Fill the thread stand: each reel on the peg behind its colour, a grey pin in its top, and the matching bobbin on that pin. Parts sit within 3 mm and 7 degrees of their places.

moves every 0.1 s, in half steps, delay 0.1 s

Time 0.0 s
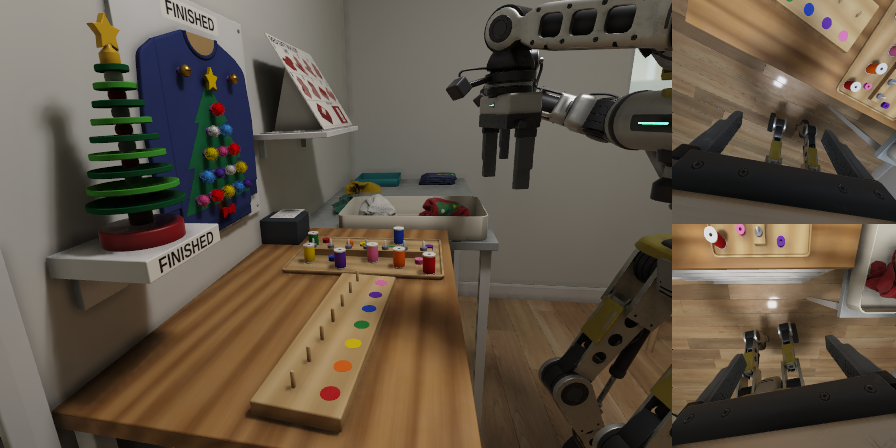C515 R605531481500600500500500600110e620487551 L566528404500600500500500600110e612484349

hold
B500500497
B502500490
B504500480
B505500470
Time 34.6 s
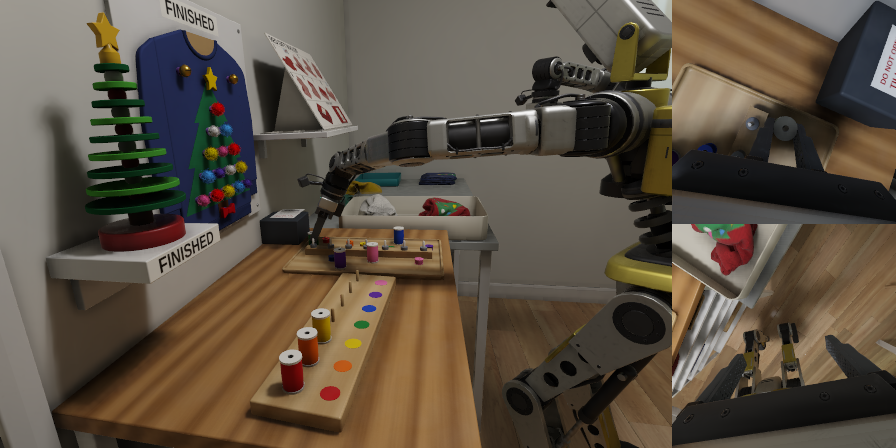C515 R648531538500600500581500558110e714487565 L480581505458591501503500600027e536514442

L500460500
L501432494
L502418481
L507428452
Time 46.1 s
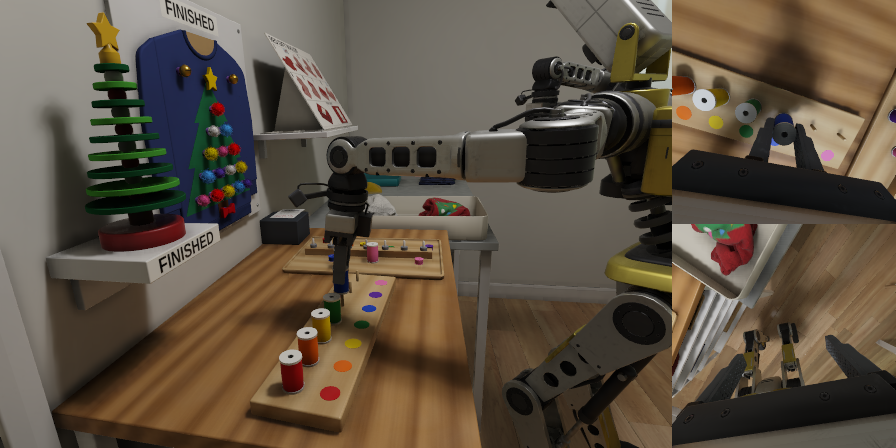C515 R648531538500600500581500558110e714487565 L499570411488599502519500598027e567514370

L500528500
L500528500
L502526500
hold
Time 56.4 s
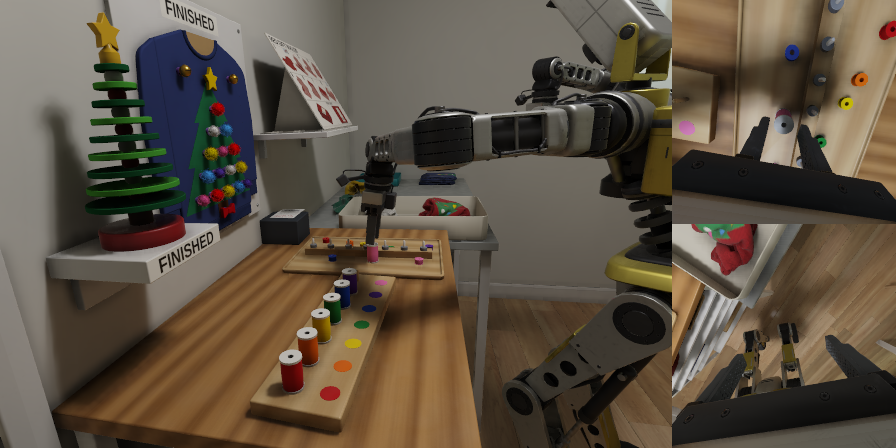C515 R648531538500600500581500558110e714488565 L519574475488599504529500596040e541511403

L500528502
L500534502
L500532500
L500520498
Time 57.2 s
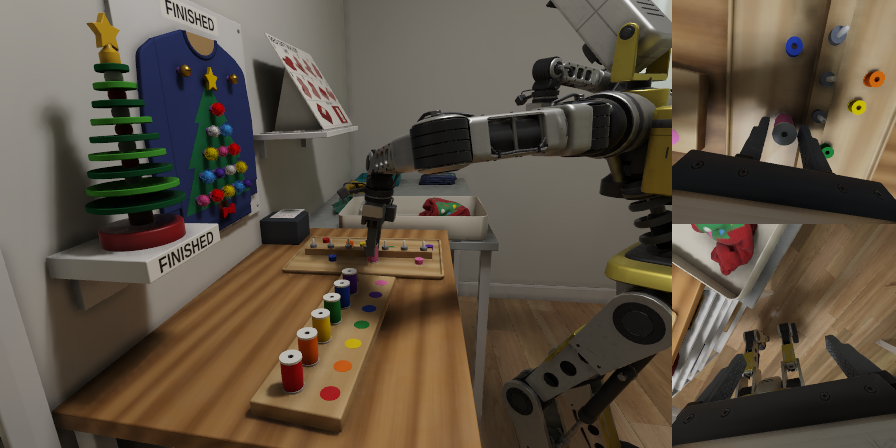C515 R648531538500600500581500558110e714488565 L519581475488599504530500596040e541512403

L500500500
hold
L500500500500500500491
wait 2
L500486498
L497470495
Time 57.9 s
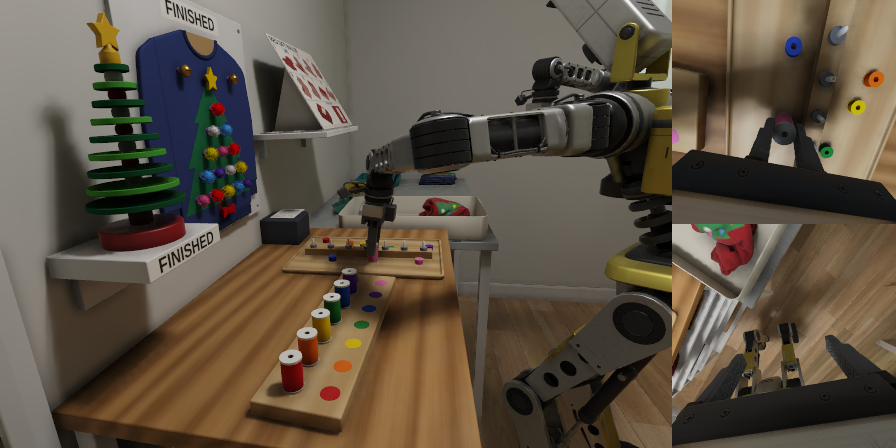C515 R648531538500600500581500558110e714488565 L519581475488599504529500596027e541512404

L490466469
L482470440
L477474423
L475478415
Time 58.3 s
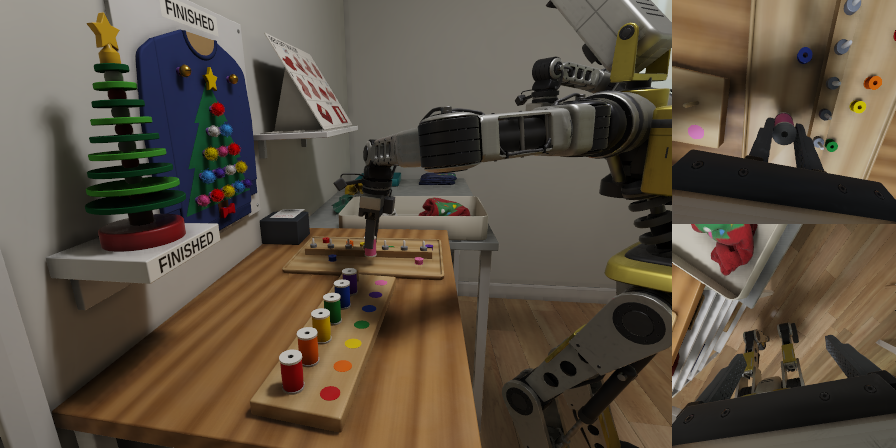C515 R648531538500600500581500558110e714488566 L516575468488599504529500596027e544511397

L473478414
L473478414
L476482419e536504454
Re500504502 L478488431e532510465
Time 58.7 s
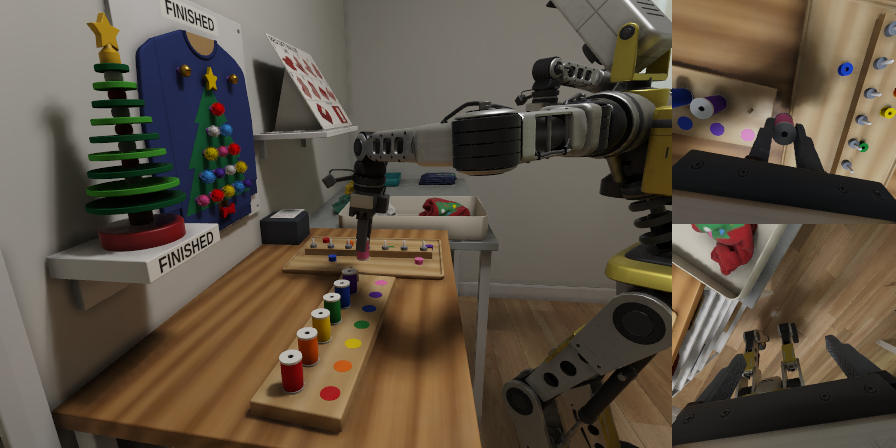C515 R648531538500600500581500558110e714488565 L511570449488599504530500596027e553511384

L485500454
L491512477
L498512490
hold
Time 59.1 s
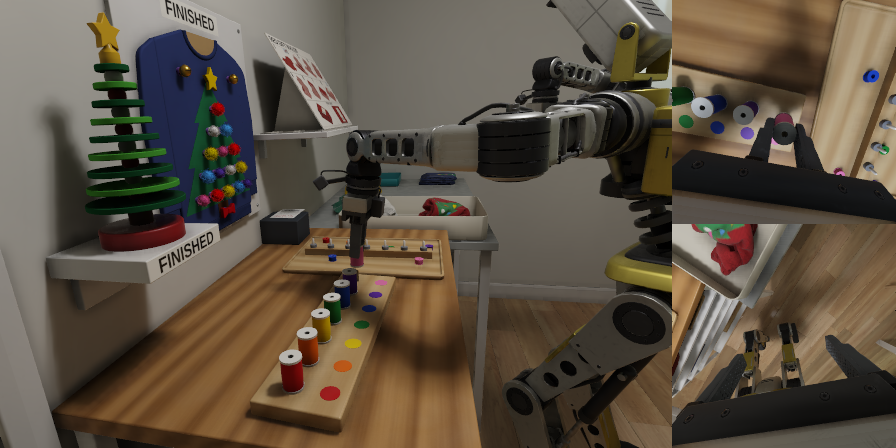C515 R648531537500600500581500558110e714488566 L507569438488599504530500596027e557512378

hold
hold
L498504500
L498512500
L500520500
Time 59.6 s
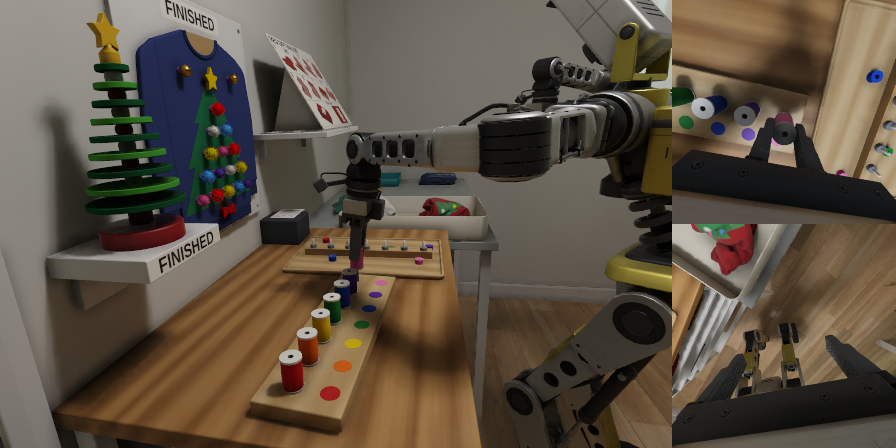C515 R648531538500600500581500558110e714488566 L507570437488599504529500596027e558512378

L500528500
L500530500
L500526500
L500514500
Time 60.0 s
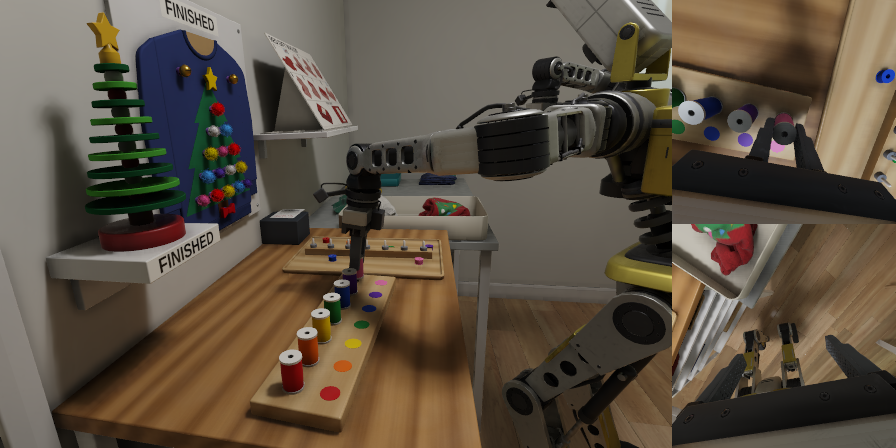C515 R648531538500600500581500558110e714488566 L507576437488599504529500596027e557512378

hold
hold
L500500502500500500513
hold
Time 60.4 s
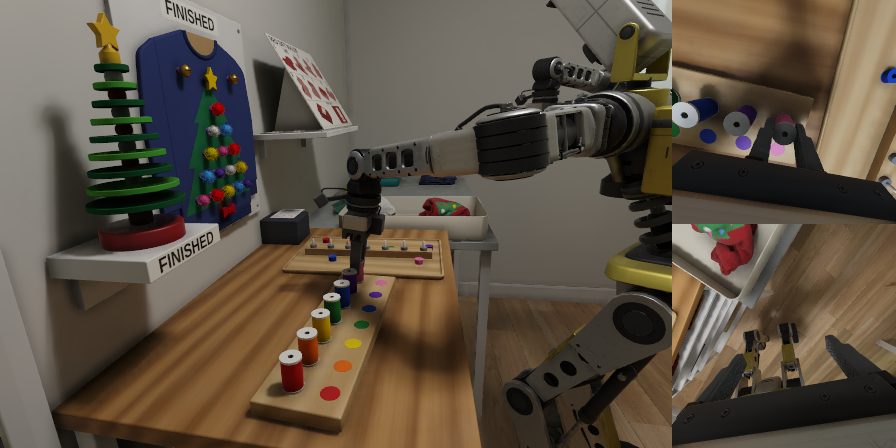C515 R648531538500600500581500558110e714488566 L507577437488599504529500596027e557512379

hold
hold
L500494500
L500480500
L500460502
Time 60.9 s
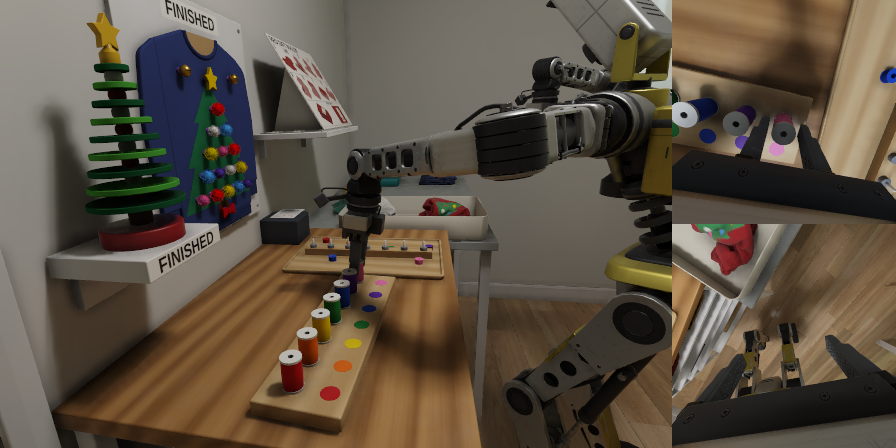C515 R648531538500600500581500558110e714488566 L507577438488599503529500596040e557512379

L501440504
L505444524500492498500
L511470557500478498500
L514494581500468500478
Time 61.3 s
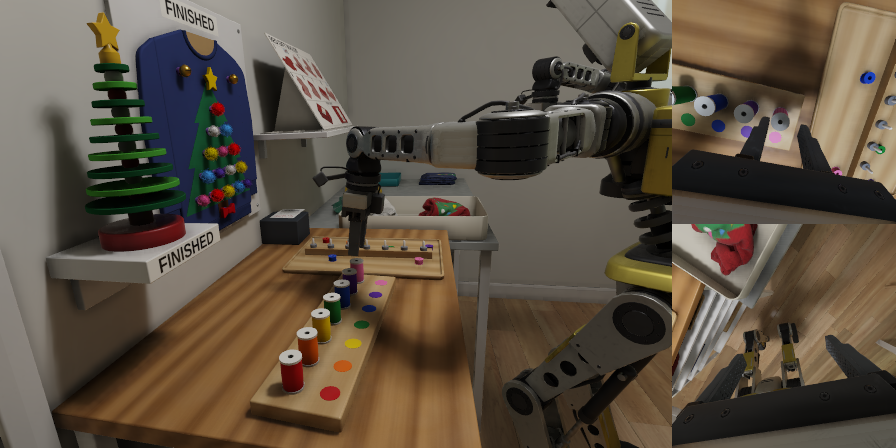C515 R648531537500600500581500558110e714488566 L508566440488599503527500596040e556511379

L515508589500464500500
L515514589500464500500
L515518587500462500500
L515518587500462500500
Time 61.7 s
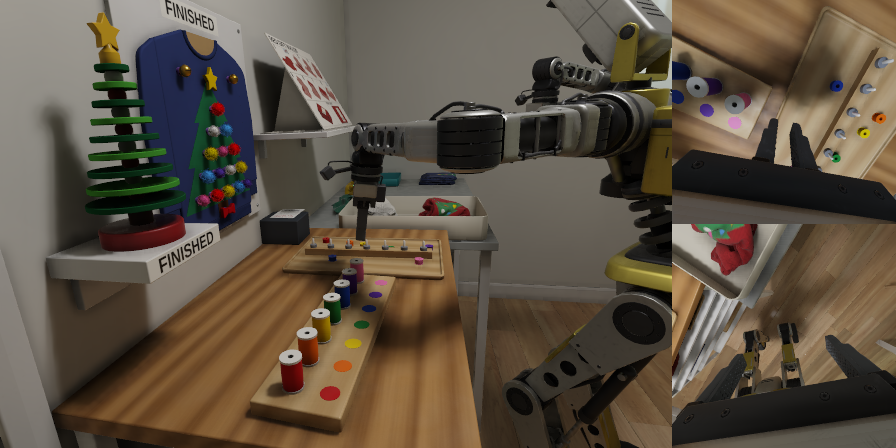C515 R648531538500600500581500558110e714488566 L511566459488599500501500600018e546511393

L517516588500462500500
Re500500500 L517516584500462502500e473496581
L513518575500464502500
L509518557502464500500
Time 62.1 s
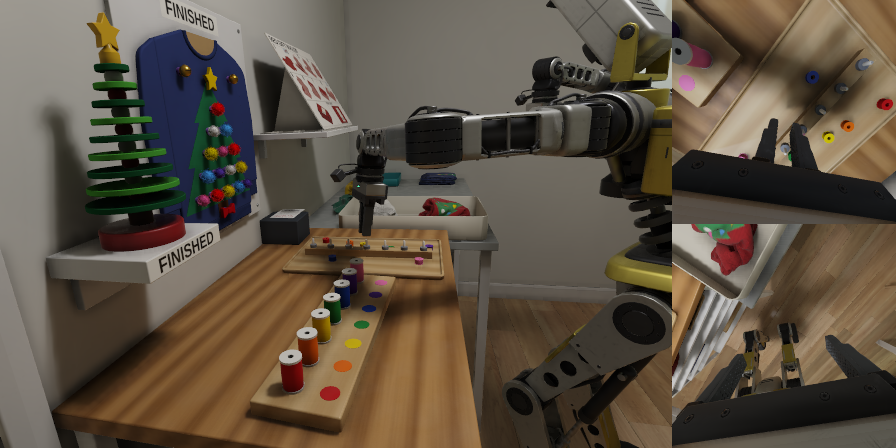C515 R648531538500600500581500558110e714488566 L514571478488599496472501596018e538511410

L506522531502464500500
L502516512500474500500
L500508502500488500500
hold
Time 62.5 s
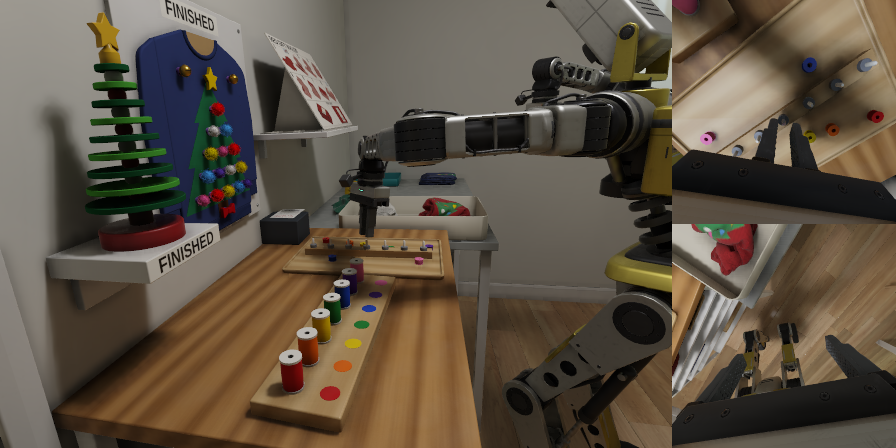C515 R648531538500600500581500558110e714488566 L516575486490599493449500586018e536512420

hold
hold
L500510498
L500520498
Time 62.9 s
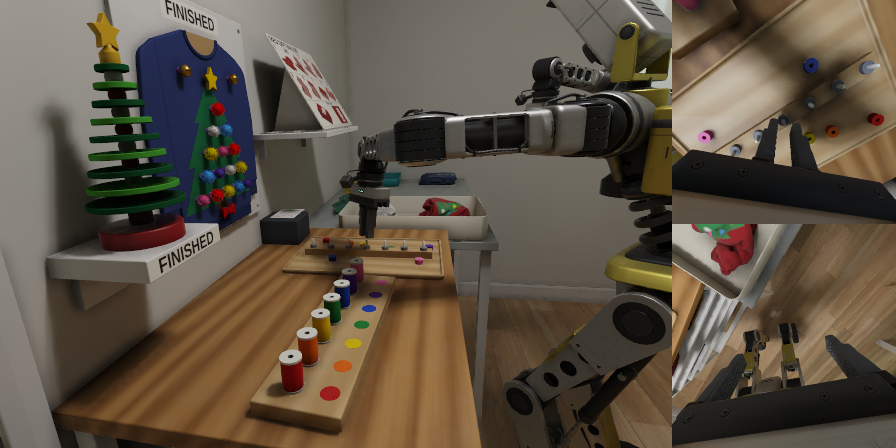C515 R648531538500600500581500558110e714488566 L516575487490599494448500586018e536512420

L498524500
L498520500
L500512500
hold
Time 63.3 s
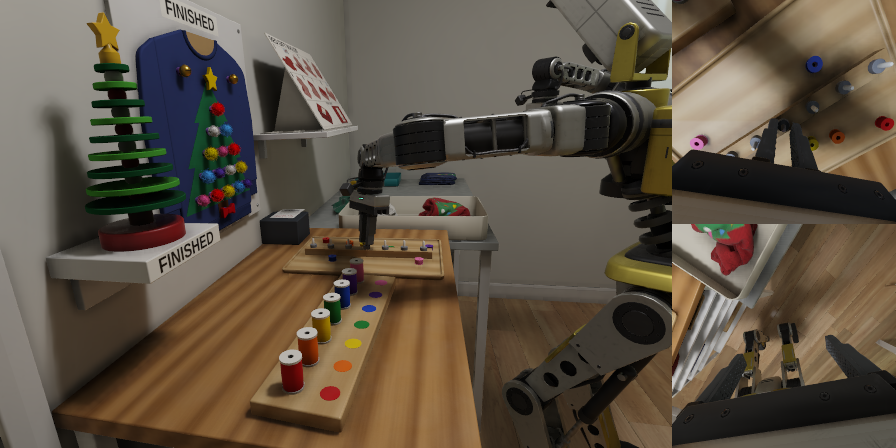C515 R648531538500600500581500558110e714488566 L516579486490599494448500586018e536513420

hold
L500500500500500500482
hold
hold
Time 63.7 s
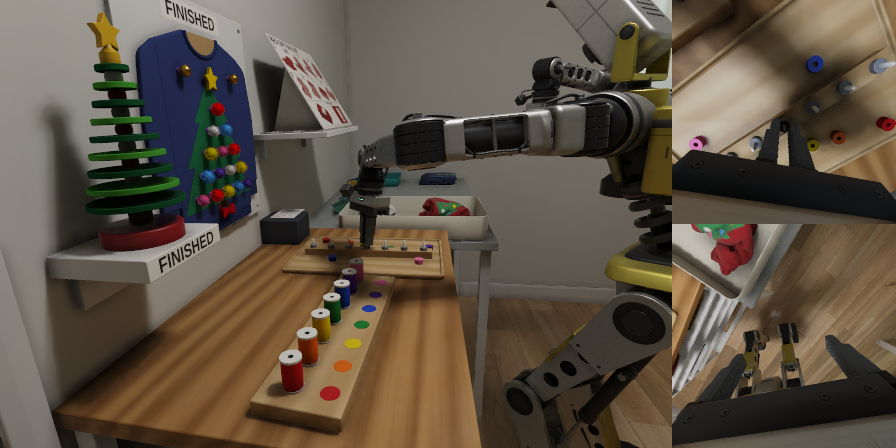C515 R648531538500600500581500558110e714488566 L516580486490599494448500586005e536513420

hold
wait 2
L500480500
L500458500
L500430500
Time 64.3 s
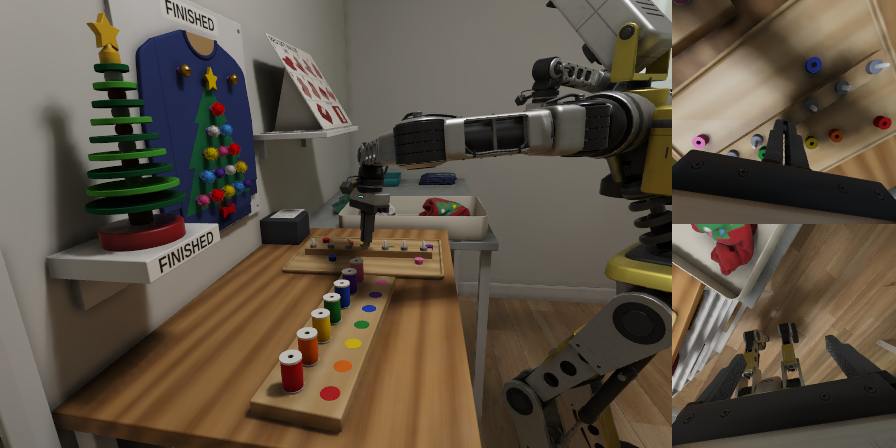C515 R648531538500600500581500558110e714488566 L516577486490599494448500586005e536513420

L498414492
L490424461
L479448427
L475476405
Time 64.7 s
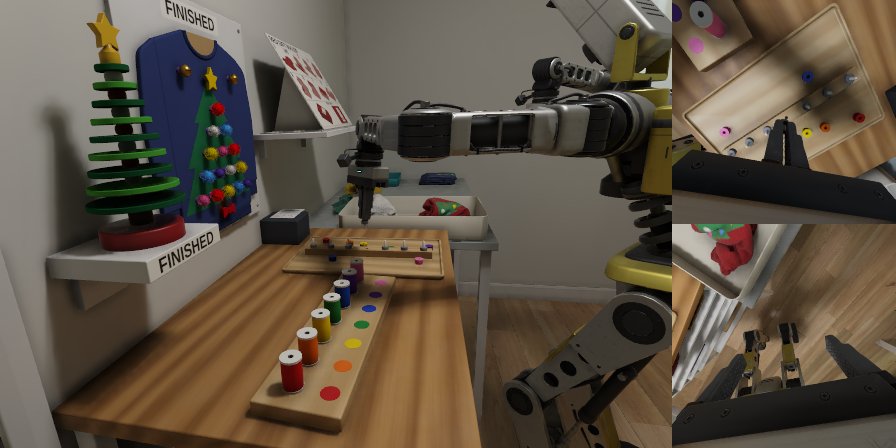C515 R648531538500600500581500558110e714488566 L514561480490599494449500586005e537509416

L474494397
L471500396
L471502396
L473504393
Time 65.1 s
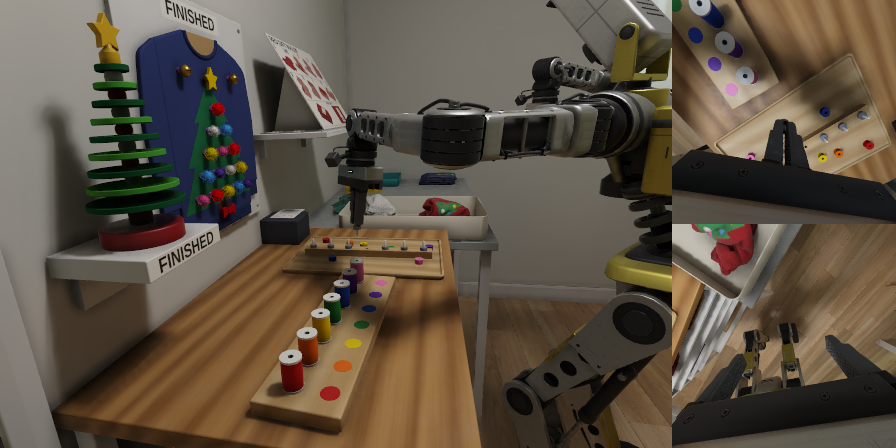C515 R648531538500600500581500558110e714488566 L508559458490599494448500586005e543510398

L473502393
L471500396e544510442
Re502496498 L471502396e541514451
L471502396
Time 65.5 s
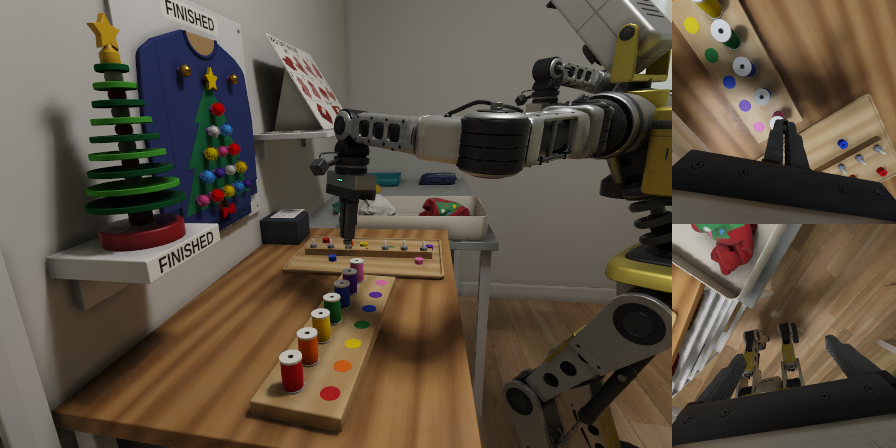C515 R648531538500600500581500558110e714488566 L502559434490599494449500586005e553511383

L471502396
L473502395
L471500396
L471500396e525508481
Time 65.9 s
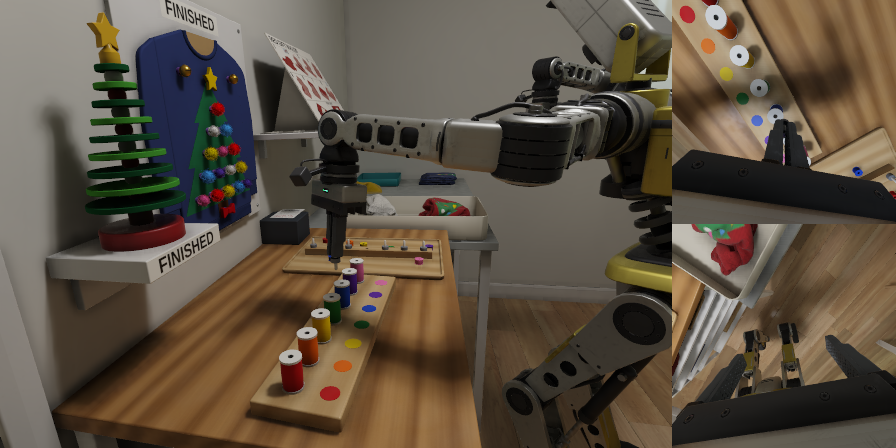C515 R648531538500600500581500558110e714487565 L496560410490599494448500586005e561513375

L473502395e516506487
L473502395e511506492
L471502396
L471502396
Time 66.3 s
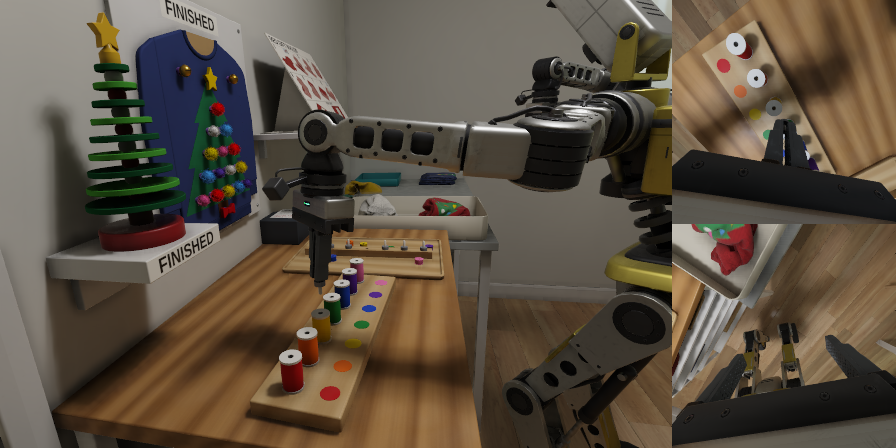C515 R648531538500600500581500558110e714487565 L490560386490599494448500586005e565514372

L471500396
L472502401
L474506411
L482512438
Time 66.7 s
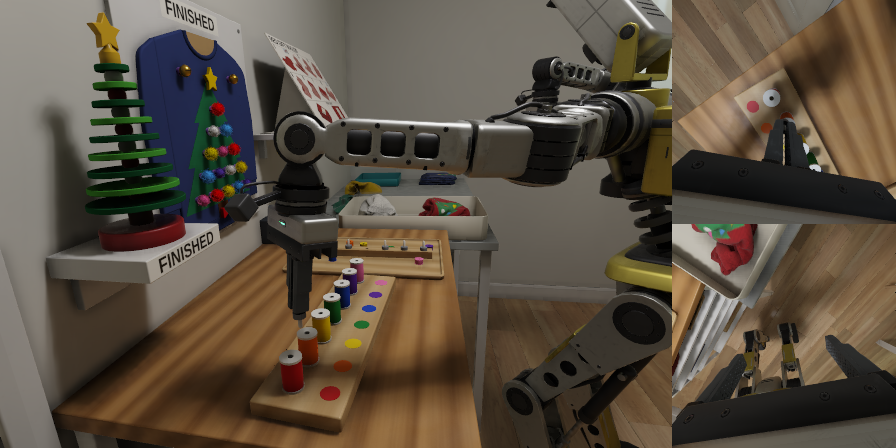C515 R648531538500600500581500558110e714487565 L485561364490599494448500586005e562513374

L490516469
L494512489
hold
hold
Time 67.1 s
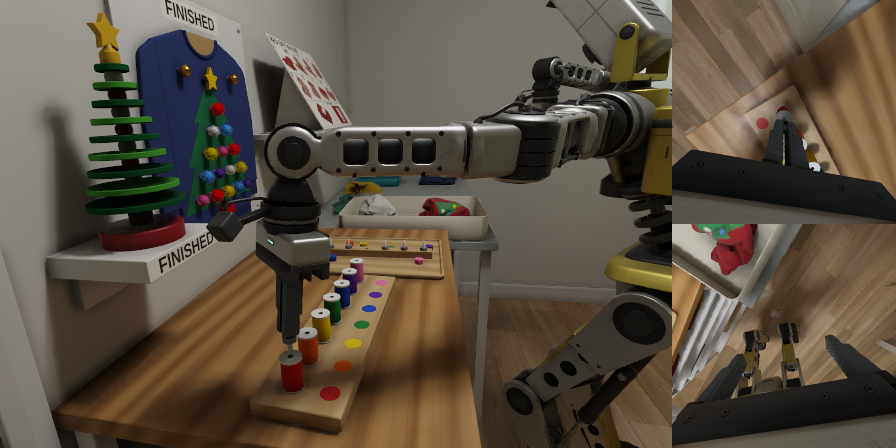C515 R648531538500600500581500558110e714487565 L483563357490599493448500586005e559512377

hold
L500504500
L500508500
L500516500
L500522500
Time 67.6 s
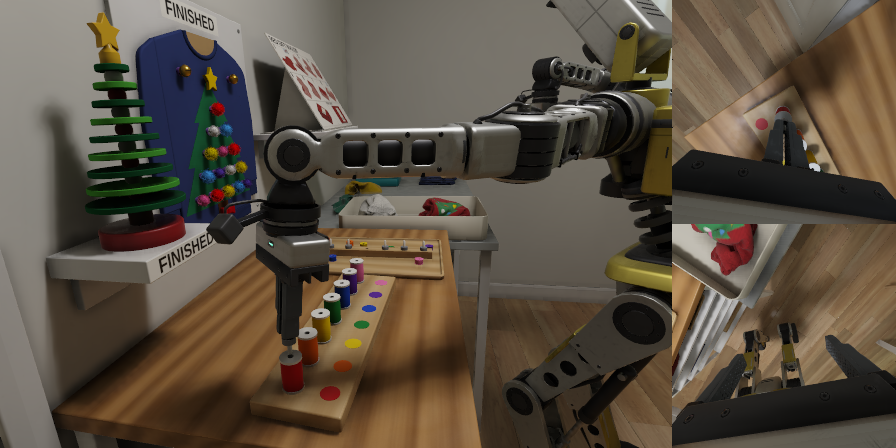C515 R648531538500600500581500558110e714487565 L483564357490599493448500586005e559512377

L500522500
L500518500
L500510500
hold
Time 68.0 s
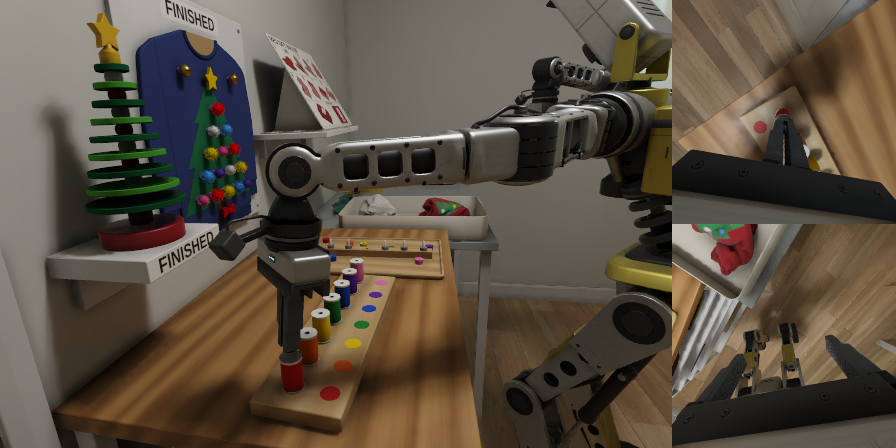C515 R648531538500600500581500558110e714487565 L483569357490599493448500586005e559513377

hold
L500502500500500500514
hold
hold
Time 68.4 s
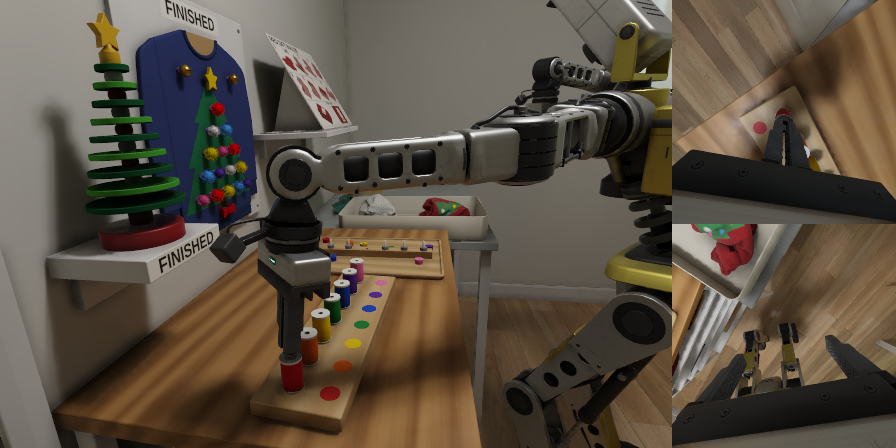C515 R648531538500600500581500558110e714487565 L483569357490599493448500586018e559513377

hold
L500490500
L500472500
L502452508e500496498
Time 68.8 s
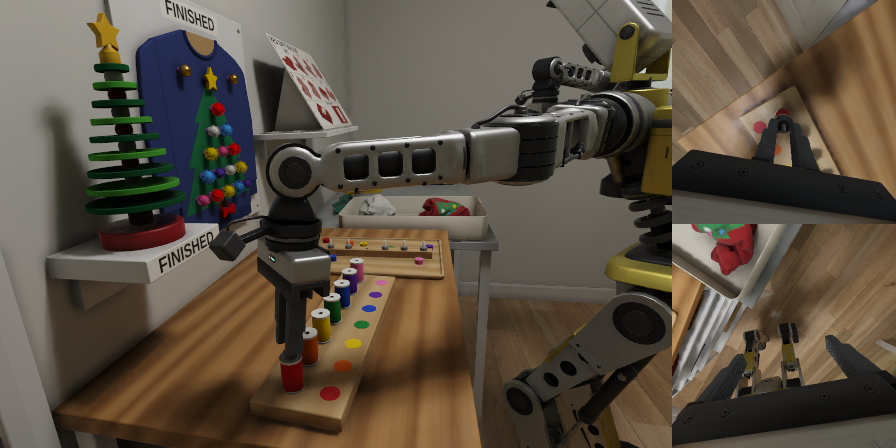C515 R648531538500600500581500558110e714487565 L483568357490599493448500586019e559513377

L502434522e504498497
L507444547
L514478579
L517502598500502500500
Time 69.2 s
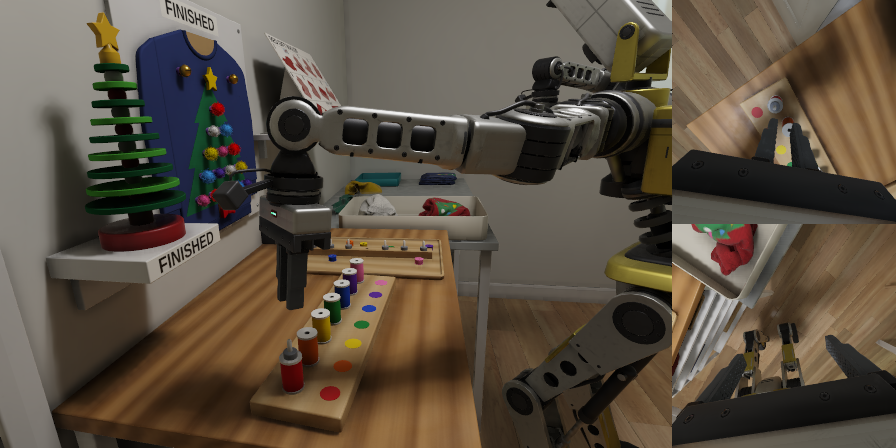C515 R648531538500600500581500558110e714487565 L484556365489599493448500586019e560512376

L519512604
L519516604502504498500
L519516604502506498500
L519514606502506500500e488506511
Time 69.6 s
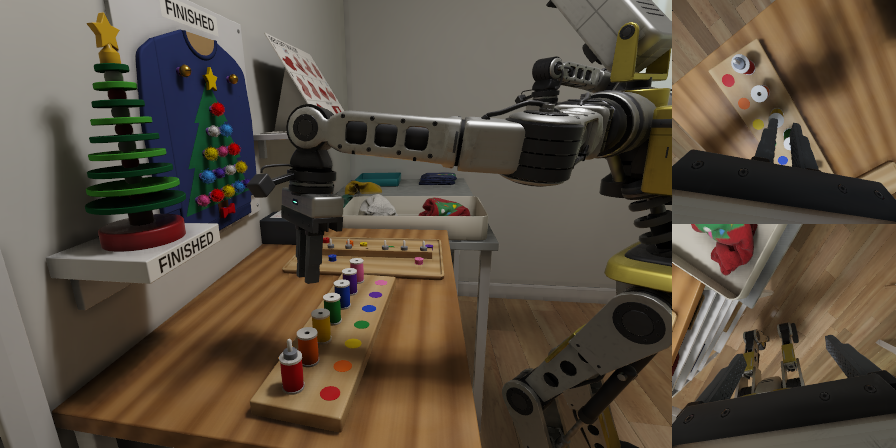C515 R648531538500600500581500558110e714487565 L488558388490599493451500587019e563512373

L519514604500506500500
L517514605500506500500
L519514604502506500500
L519514604502508500500
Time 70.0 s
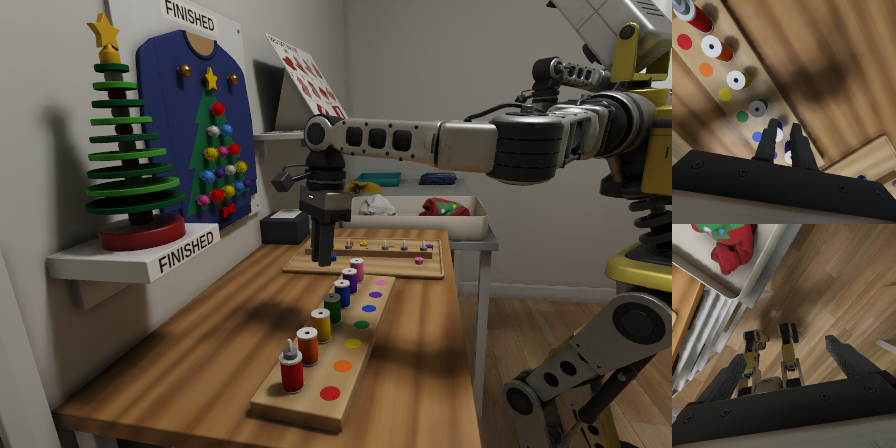C515 R648531538500600500581500558110e714487565 L491562411489599494455501589019e560513376

L518514602502508500500
L516514603500508500500
L517514605500508500500
L519514604502506500500
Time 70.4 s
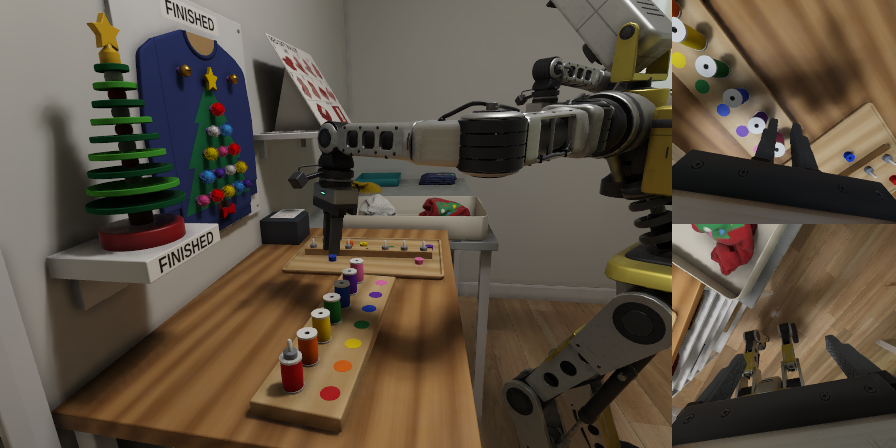C515 R648531537500600500581500558110e714487565 L495565434489599495460500592019e552511384

L518512602502506500500
L518512602500506500500
L516514603500506500500
Re500500500 L517514605500506500500e468494576
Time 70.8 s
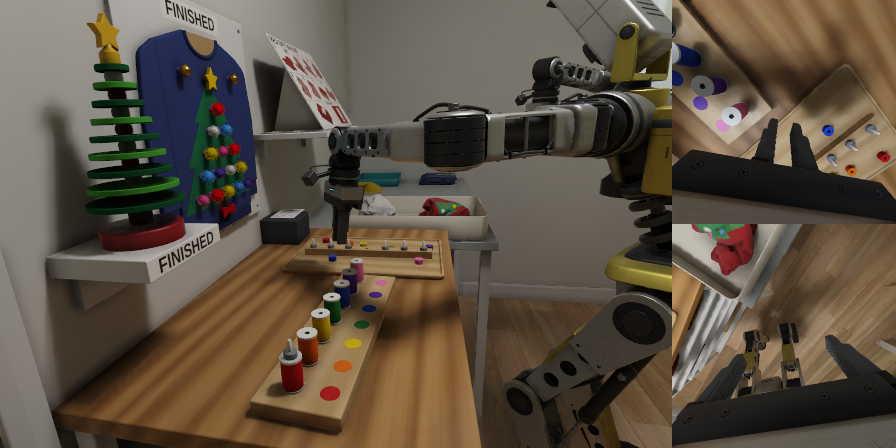C515 R648531538500600500581500558110e714487565 L499568458489599495464500593019e544511397

L519514604
L518512600502502500500
L516514593
L510518573500502500500
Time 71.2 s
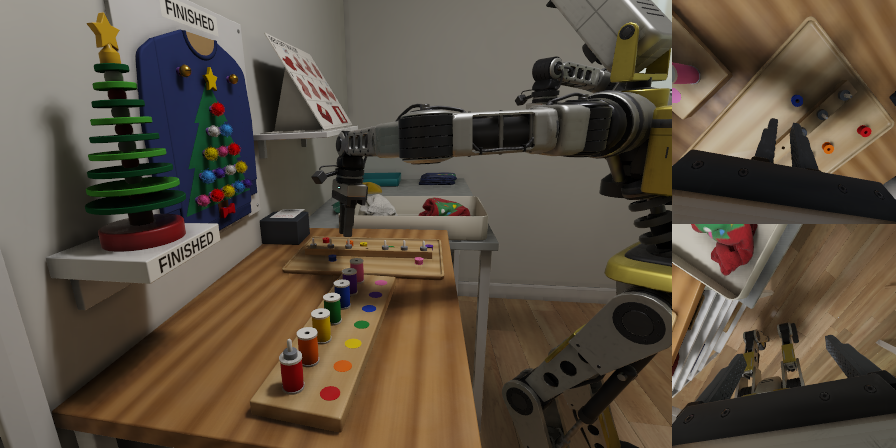C515 R648531538500600500581500558110e714487565 L503571480489599496467500594019e537510414

L507522544
L504518520
hold
L500502500
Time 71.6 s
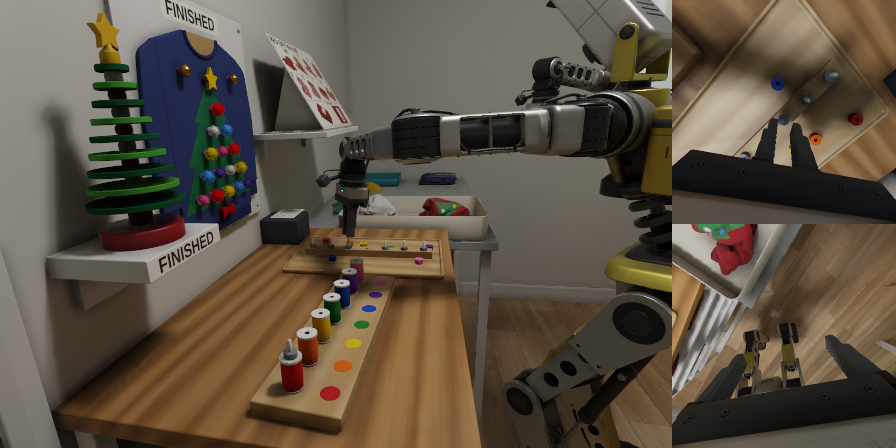C515 R648531538500600500581500558110e714487565 L504575489489599495467501594019e536511425

hold
hold
L498510500
L498520500
L500524500
